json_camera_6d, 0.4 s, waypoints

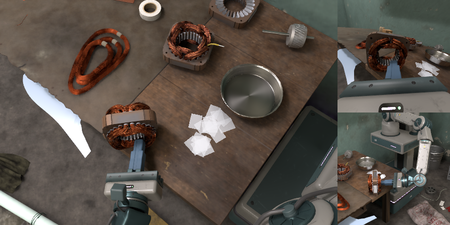R -65 75 780, 7 -82 57, 96 -9 -25, 0. Camera 782, 0 -43 -90
{"arm": {"position": [-0.065, 0.075, 0.780], "rotation": [-0.260, -0.567, -0.781, 0.963, -0.094, -0.252], "gripper": 0.000}}

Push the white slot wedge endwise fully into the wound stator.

{"arm": {"position": [-0.066, 0.071, 0.782], "rotation": [-0.260, -0.566, -0.782, 0.963, -0.096, -0.251], "gripper": 0.003}}
